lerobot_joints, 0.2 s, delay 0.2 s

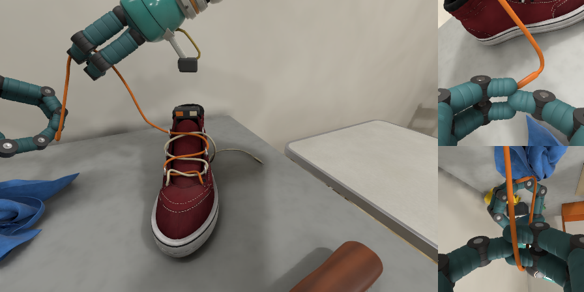R joints 86 44 -73 91 116 -33 -126, 508 97 1020, 10 84 -53, -99 11 -1, 0, tips 0 -5 128, 12 1 130, -12 1 130. L joints 78 72 -84 94 140 -38 -18, 515 168 925, 17 -73 -67, -86 22 -46, 0, tips 0 6 129, 12 -3 131, -12 -2 130. Torso joints 480. Base. Head -12 30. Camera 197 -19 1059, 85 -18 -50, -21 -98 0
{"right_j1.pos": 86.0, "right_j2.pos": 44.1, "right_j3.pos": -73.1, "right_j4.pos": 91.4, "right_j5.pos": 116.1, "right_j6.pos": -32.5, "right_j7.pos": -126.2, "right_grip.pos": 0, "right_thumb_x.pos": 0.0, "right_thumb_y.pos": -5.1, "right_thumb_z.pos": 128.2, "right_index_x.pos": 11.5, "right_index_y.pos": 1.4, "right_index_z.pos": 129.7, "right_middle_x.pos": -11.5, "right_middle_y.pos": 1.5, "right_middle_z.pos": 129.7, "left_j1.pos": 77.8, "left_j2.pos": 72.0, "left_j3.pos": -84.3, "left_j4.pos": 93.6, "left_j5.pos": 139.6, "left_j6.pos": -38.1, "left_j7.pos": -17.8, "left_grip.pos": 0, "left_thumb_x.pos": 0.0, "left_thumb_y.pos": 5.8, "left_thumb_z.pos": 129.1, "left_index_x.pos": 11.5, "left_index_y.pos": -3.1, "left_index_z.pos": 130.8, "left_middle_x.pos": -11.5, "left_middle_y.pos": -2.4, "left_middle_z.pos": 129.7, "t1.pos": 480.1, "forward.pos": 0.0, "left.pos": 0.0, "turn_left.pos": 0.0, "pan.pos": -12.0, "tilt.pos": 30.1}

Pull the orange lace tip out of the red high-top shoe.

{"right_j1.pos": 85.8, "right_j2.pos": 44.0, "right_j3.pos": -73.1, "right_j4.pos": 91.2, "right_j5.pos": 116.2, "right_j6.pos": -32.6, "right_j7.pos": -126.5, "right_grip.pos": 0, "right_thumb_x.pos": 0.0, "right_thumb_y.pos": -1.1, "right_thumb_z.pos": 125.0, "right_index_x.pos": 11.5, "right_index_y.pos": -1.9, "right_index_z.pos": 127.4, "right_middle_x.pos": -11.5, "right_middle_y.pos": -1.8, "right_middle_z.pos": 127.4, "left_j1.pos": 75.8, "left_j2.pos": 69.6, "left_j3.pos": -83.2, "left_j4.pos": 93.2, "left_j5.pos": 139.0, "left_j6.pos": -36.6, "left_j7.pos": -21.1, "left_grip.pos": 0, "left_thumb_x.pos": 0.0, "left_thumb_y.pos": 2.3, "left_thumb_z.pos": 127.1, "left_index_x.pos": 11.5, "left_index_y.pos": -0.4, "left_index_z.pos": 128.9, "left_middle_x.pos": -11.5, "left_middle_y.pos": -1.0, "left_middle_z.pos": 128.6, "t1.pos": 480.5, "forward.pos": 0.0, "left.pos": 0.0, "turn_left.pos": 0.0, "pan.pos": -12.0, "tilt.pos": 30.2}
